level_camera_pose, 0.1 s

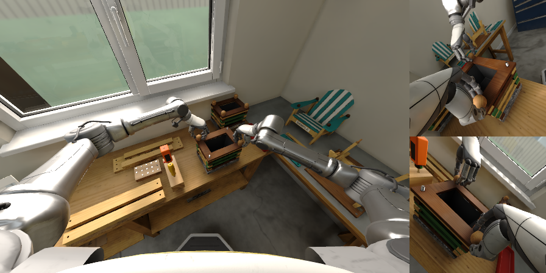R 200 600 478, 1 100 0, -59 1 80, 31, tips 15 27 134, 25 75 135, 6 76 135, -11 70 132. L -35 595 518, -1 100 0, -100 -1 0, 30, tips 15 -28 133, 26 -73 135, 7 -75 135, -11 -70 132. Base. Head 0 49. Camera 786, 0 75 66, 100 0 0
R550650369501600500441501580031t500500500i500500500m500500500r500500500 L491649379499600500400499500030t500500500i500500500m500500500r500500500 B500500500 E500500

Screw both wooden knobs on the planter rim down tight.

R550650370500600500409500541033t500499500r500505500 L492649379500600500412500452030r500499500 E499500
